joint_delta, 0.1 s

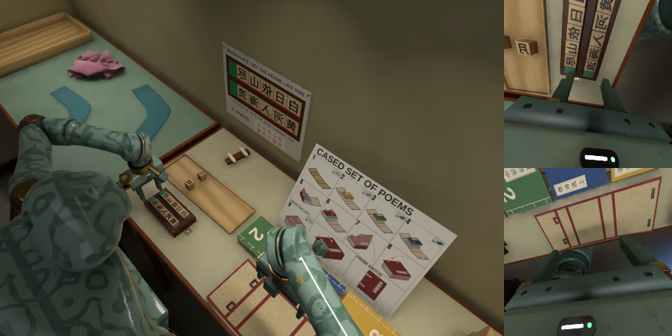R joints 115 59 -87 131 -115 119 -147, 383 -230 215, -1 0 -100, -1 -100 0, 110. L joints 73 75 -69 136 116 -110 5, 360 303 88, -1 0 -100, -100 0 1, 50. Torso joints 244. Base. Camera 133 -392 994, 45 46 -77, 72 -69 1

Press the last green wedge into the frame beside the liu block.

R501501501500501501499500 L618410462493608417629500 T499 B500500500
